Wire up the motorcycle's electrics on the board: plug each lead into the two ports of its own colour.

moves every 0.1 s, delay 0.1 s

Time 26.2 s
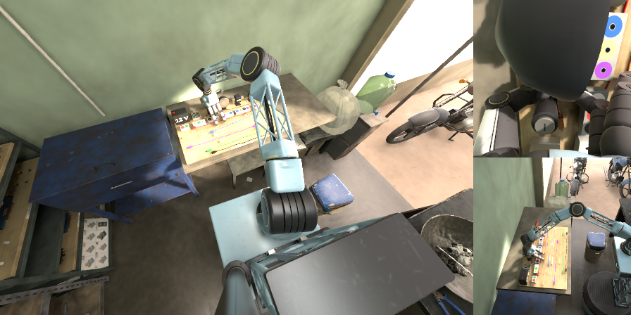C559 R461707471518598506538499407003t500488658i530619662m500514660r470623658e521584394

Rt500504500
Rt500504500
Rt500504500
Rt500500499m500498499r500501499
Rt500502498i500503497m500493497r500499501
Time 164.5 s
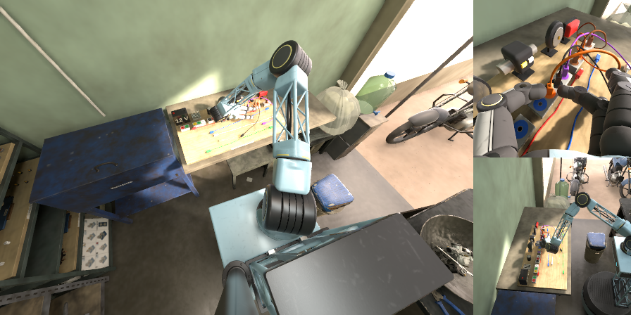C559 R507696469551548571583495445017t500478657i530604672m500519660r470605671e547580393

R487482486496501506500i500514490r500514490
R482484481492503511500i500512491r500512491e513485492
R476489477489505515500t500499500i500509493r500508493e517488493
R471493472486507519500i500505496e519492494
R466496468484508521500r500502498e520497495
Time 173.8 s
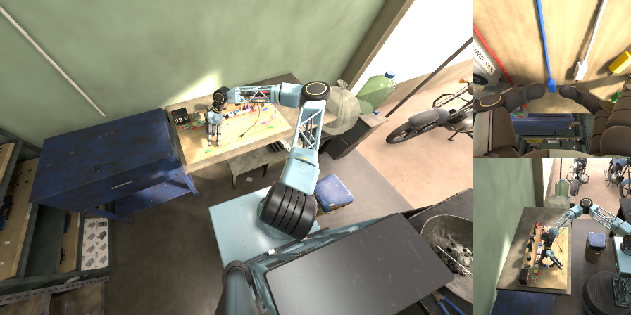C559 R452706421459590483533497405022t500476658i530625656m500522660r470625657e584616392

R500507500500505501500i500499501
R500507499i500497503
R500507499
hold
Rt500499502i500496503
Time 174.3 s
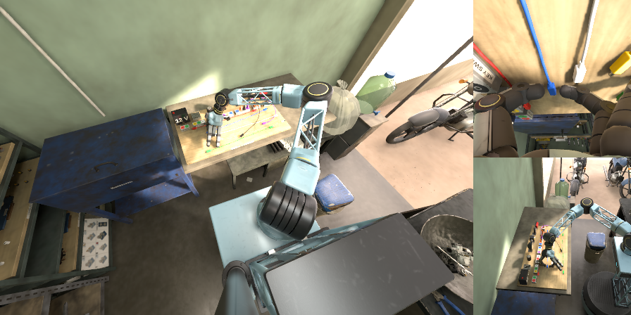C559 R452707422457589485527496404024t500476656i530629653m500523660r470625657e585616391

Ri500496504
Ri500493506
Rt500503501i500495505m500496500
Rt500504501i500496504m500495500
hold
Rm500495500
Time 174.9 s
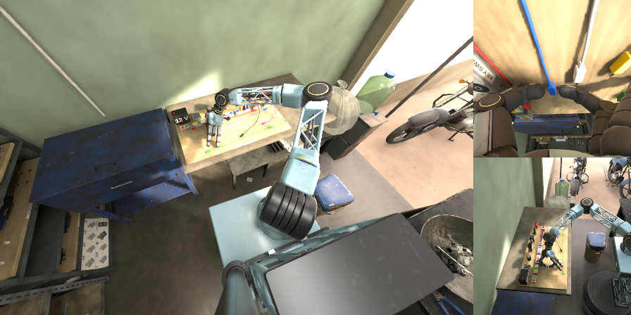C559 R452707422457589485527497404021t500476657i530629653m500520660r470625657e585616391

Rt500503501m500495500
Rm500495500
Rt500504501m500495500
Rm500495500
Rt500504501m500495500
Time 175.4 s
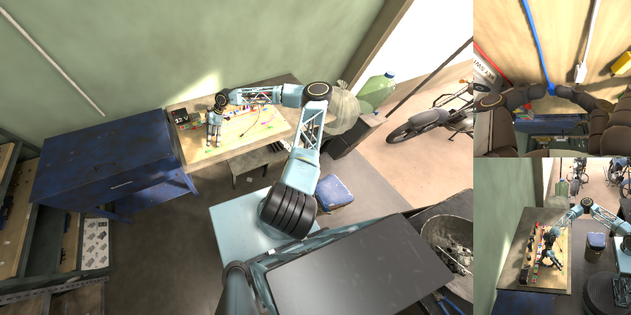C559 R452707422457589485527497404012t500478657i530630652m500513660r470625657e586616391

Rt500501501m500501500
Rt500507497i500493507m500489493r500497503
Rt500513493i500491509m500479485r500493506
R500507497t500519490m500472479
Ri500490509m500473481r500492506
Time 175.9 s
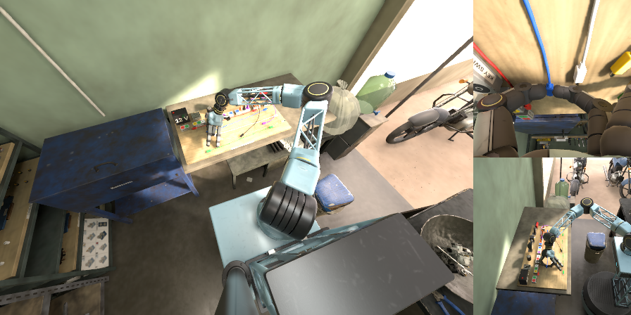C559 R452707422457589485527496404007t500480656i530629653m500510659r470622659e585616391

R499503499i500489510r500492506
R499499499i500489510r500492506
R499493499i500488510r500492505
R499486500r500492505
R499484500i500491507r500492505
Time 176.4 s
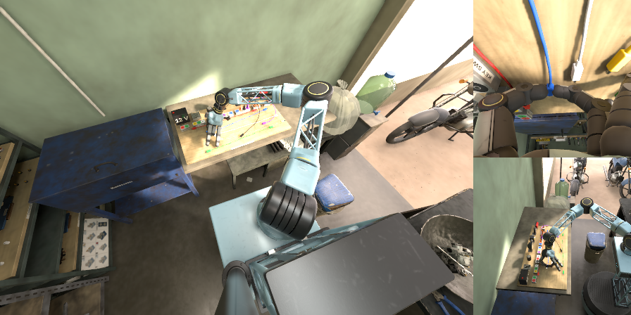C559 R452706421458589484527495404005t500481656i530622660m500510660r470610668e586615391

R500486500t500515492i500492506m500474482r500492505
R500492500501500501500t500512494i500492505m500479486r500492505
Rt500508496i500492505m500484490r500492504
R500499500t500507497i500492505m500487492r500496502
Ri500492505r500499500
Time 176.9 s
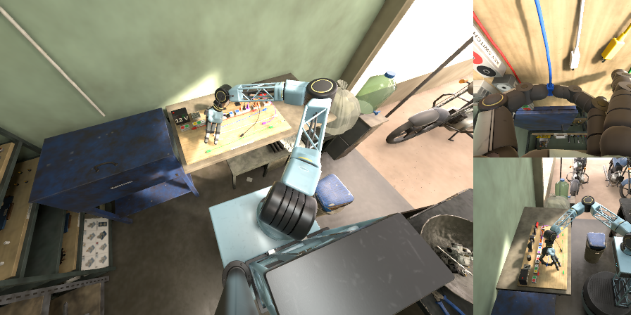C559 R452700421456589486527498404005t500481656i530607670m500510660r470599675e587612390

Ri500493504r500499500
R500496500501500498500i500497502
R500489500502501495500e490483502
R499477498503501490500i500499500r500498500e484475503
R499467497504500485500i500501499r500499500e472462504
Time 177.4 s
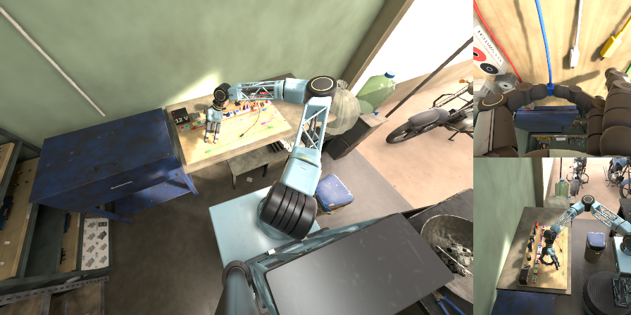C559 R452698422459590488526499403006t500481656i530601675m500510660r470595676e585608390

R498459496505500481500t500509496m500483490e462445502
R498453495505501479500t500511495i500499500m500481488e455438498
R499450495506501478500t500513493m500478485e452439494
R499446495506500477500t500514493i500497501m500476483
R498442493506500476500t500516491i500497501m500473480
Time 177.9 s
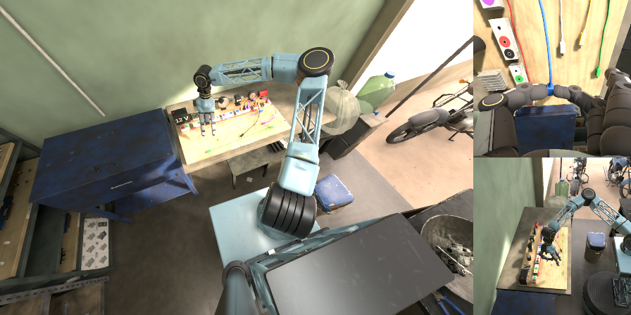C559 R453676420491600497524499403005t500481656i530599675m500510660r470594676e567581390

R497440490506501477500i500496501m500472479
R497439489506501478500t500516491e449457482
R497439488505501479500e452464481
R497441487505501479500e454468480
R497442484505500480500e457471479
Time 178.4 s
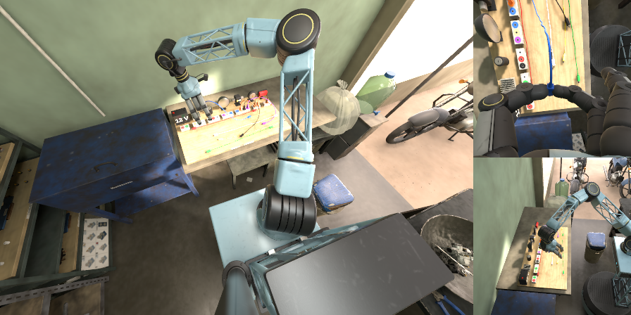C559 R453640415534594507523499403005t500482656i530594676m500510660r470594676e536552378

R497444484504500481500e460475479
R499449485504501482500e465480480
R500455486504501483500e468479478
R505466491503500486500e473477475
R509477496503500488500e480478476
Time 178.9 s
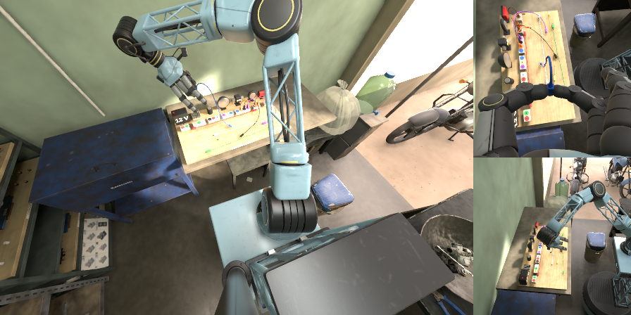C559 R453615407559579513522500402005t500482656i530594676m500510660r470594676e522541369

R515493504502501491500e487482479
R518508511501500494500t500514492i500499501m500475482r500499501e491484481
R521522516501500496500t500511495i500497502m500480487r500496502e492487484
R523531520i500498501r500498501e491489486
R525539524501500499500t500513493i500499500m500477484e492496493
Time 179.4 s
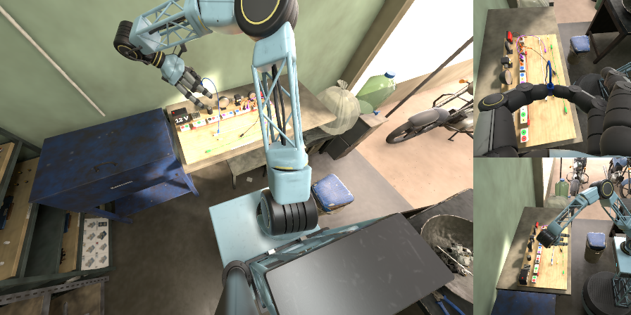C559 R461614411571569515521499402005t500481656i530593677m500510660r470594677e515532359

R527542526501499499500t500515492i500501499m500474482r500502499e499506506
R529545527501499498500t500516491i500502499m500472479
R530546528501499498500
R530545528501498497500
R530544527501498497500i500501500
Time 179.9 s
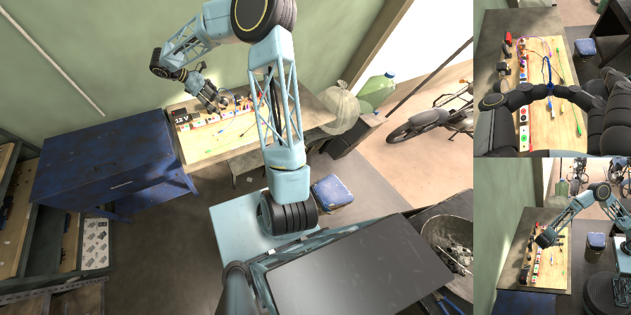C559 R476637425573566516522500402005t500482656i530593676m500510660r470594677e514536363

R531544527501498497500
R532544527501498496500
R531544527502497496500e507526523
R530543527502497496500
R528539526502494496500
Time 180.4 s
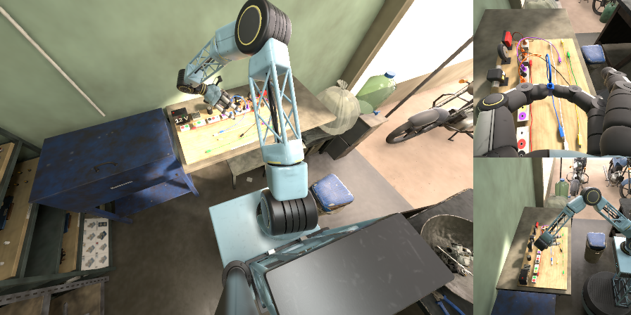C559 R494661440578560519525499403005t500482656i530594676m500510660r470594677e517549375

R524534524501490497500
R515528523501484498500
R507523525501478498500
R498521527500474498500
R493521528500471497500
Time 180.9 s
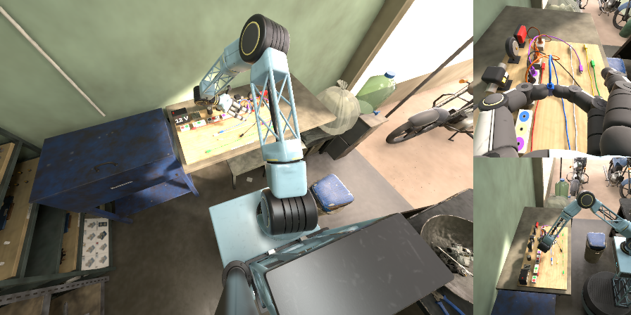C559 R505679454575555538546498411005t500482656i530594676m500510660r470594677e519558381

R493522526501472497500
R494522521501475497500e507507505
R496518513501481498500
R498513506501488499500
R498506502501493500500
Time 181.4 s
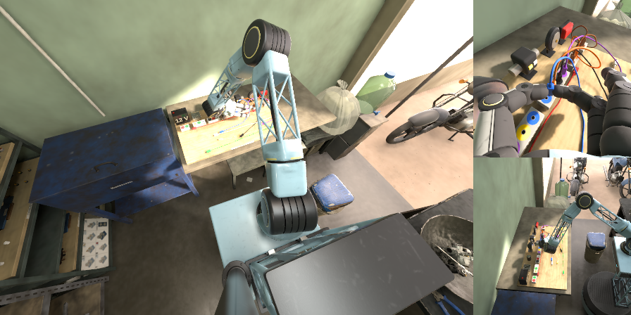C559 R502691467554551567580494440005t500482656i530594676m500510660r470594677e521561384

Rt500514492i500499500m500475482r500499500
Rt500511495i500495502m500480487r500496502
Rt500508497i500494502m500485491r500495502
Rt500507497i500498501m500486492r500498501
R499502500i500501500r500501499
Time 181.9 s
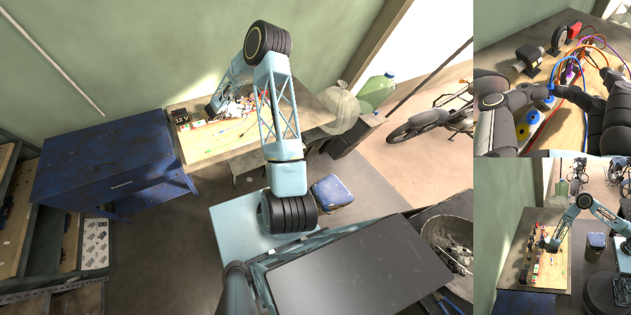C559 R502692468550550571583495445005t500481656i530591678m500510660r470591678e522561384

R499504500i500504499r500503499
R499505500
R500505501
R500505501i500501499r500501499
R499505500
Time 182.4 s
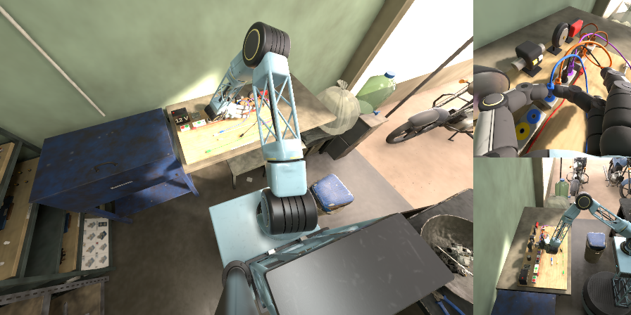C559 R501694468550550571583495445006t500481657i530594677m500510660r470593677e521564385

R500504500
R501503500
R501502501
R500502501
R500502500
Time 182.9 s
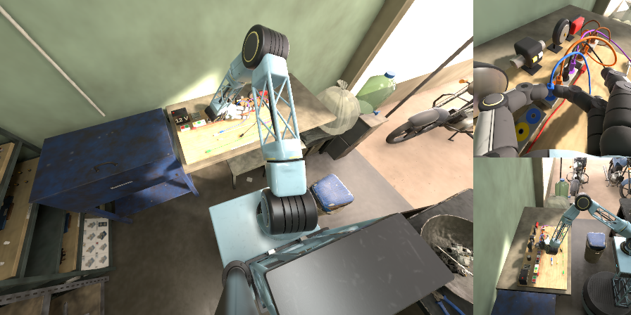C559 R501696468550550571583495445006t500481657i530594676m500510660r470594676e521565386

R500503500m500485490r500501500
R500504500t500510495m500482488
R500500500t500512494i500501500m500479486
Rt500513493m500477484
hold
